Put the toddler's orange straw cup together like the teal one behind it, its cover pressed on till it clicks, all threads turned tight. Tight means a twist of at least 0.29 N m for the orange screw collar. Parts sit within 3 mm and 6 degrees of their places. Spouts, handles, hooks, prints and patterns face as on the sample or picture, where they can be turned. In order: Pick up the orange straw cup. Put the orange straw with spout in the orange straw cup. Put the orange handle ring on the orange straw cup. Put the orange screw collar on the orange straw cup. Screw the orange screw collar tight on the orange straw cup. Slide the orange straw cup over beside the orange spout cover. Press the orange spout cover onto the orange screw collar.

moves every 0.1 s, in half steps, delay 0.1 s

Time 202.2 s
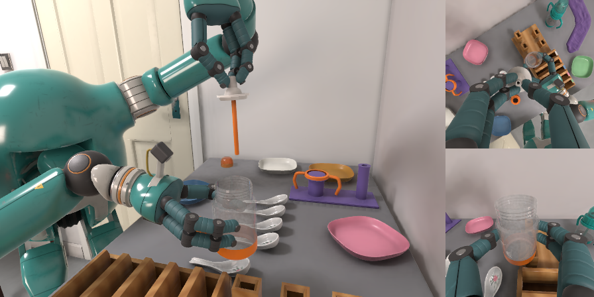C516 R502549334594524477476499403055t500462645i512533646m488534646e383562318 L500502354518595476419500441003t500511646i512488646m488494646e512482433

L456500466498512501500
L478500484
hold
L500498500
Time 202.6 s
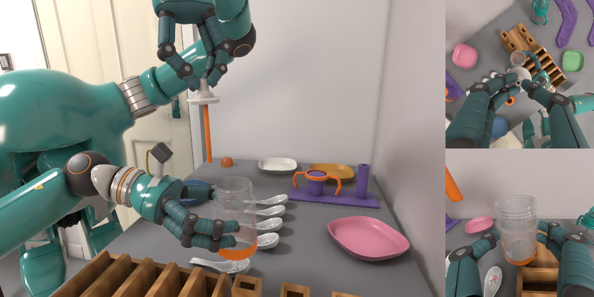C516 R502549334594524477476499403055t500462645i512533646m488534646e383562318 L492502348516595474415499447003t500511646i512488646m488494646e509480425

hold
L500500500
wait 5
L500502500
hold
hold
hold
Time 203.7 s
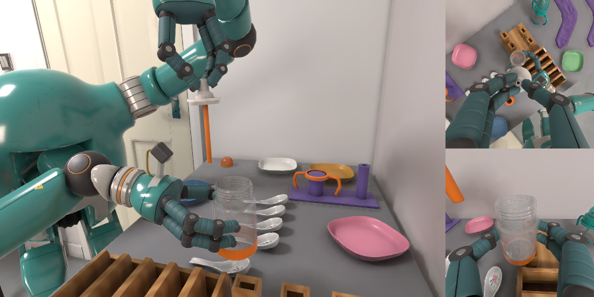C516 R502549334594524477476499403055t500462645i512533646m488534646e383561318 L492502348516595474416499446003t500511646i512488646m488494646e510480425

L515502481502500499500
L531504459504500498500
L538514447504500500500
L536526448504500500500
